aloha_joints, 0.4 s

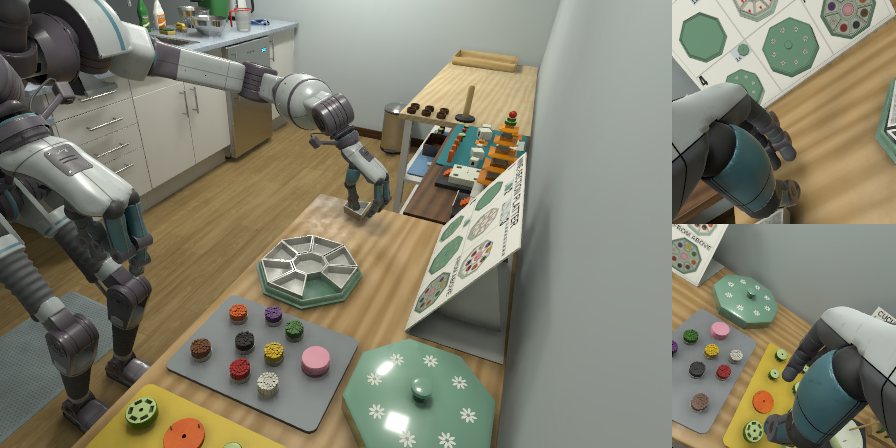R joints 103 68 -58 130 -116 86 -123, 636 -274 284, 0 0 -100, 100 0 0, 28, tips 21 25 153, 22 91 155, 9 54 93. L joints 81 59 -55 103 50 -66 39, 787 344 76, -2 1 -100, -100 3 2, 22, tips 22 -37 153, 33 -79 155, 9 -79 155. Torso joints 402. Base. Camera 1071 -577 647, -31 78 -55, 92 39 5
[1.421, 1.031, -0.953, 1.801, 0.870, -1.159, 0.685, 0.19, 0.022, -0.037, 0.153, 0.033, -0.079, 0.155, 0.009, -0.079, 0.155, 1.790, 1.194, -1.012, 2.265, -2.030, 1.505, -2.151, 0.23, 0.021, 0.025, 0.153, 0.022, 0.091, 0.155, 0.009, 0.054, 0.093, 0.402, 0.000, 0.000, 0.000]

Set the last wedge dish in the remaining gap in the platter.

[1.368, 1.140, -0.928, 1.770, 0.954, -1.061, 0.606, 0.19, 0.022, -0.037, 0.153, 0.033, -0.079, 0.154, 0.009, -0.079, 0.154, 1.790, 1.193, -1.013, 2.263, -2.030, 1.506, -2.152, 0.23, 0.021, 0.024, 0.153, 0.021, 0.091, 0.155, 0.008, 0.055, 0.093, 0.402, 0.000, 0.000, 0.000]
